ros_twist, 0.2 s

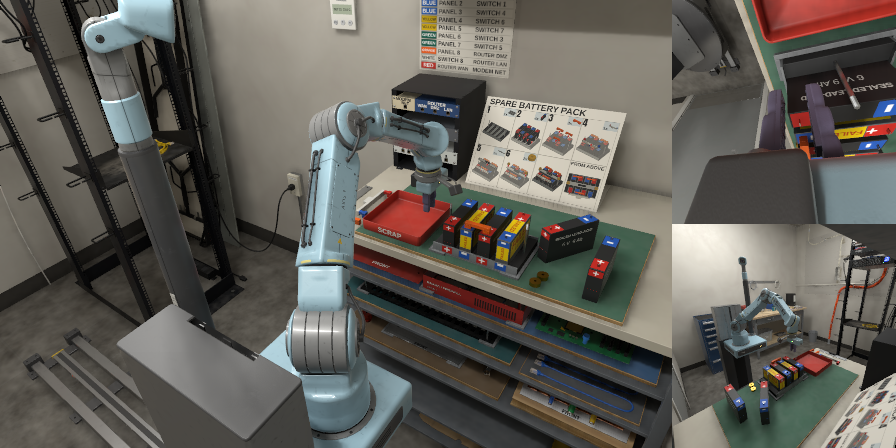R 638 104 144, 0 0 -100, 100 0 0, 19. Base. Camera -372 -425 836, 64 55 -54, 60 -79 -9

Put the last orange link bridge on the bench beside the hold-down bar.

twist: {linear: {x: -0.008, y: -0.255, z: 0.055}, angular: {x: 0.00, y: 0.00, z: 0.00}}
gripper: {position: 0.019}
cmd_vel: {linear: {x: 0.000, y: 0.000}, angular: {z: 0.00}}
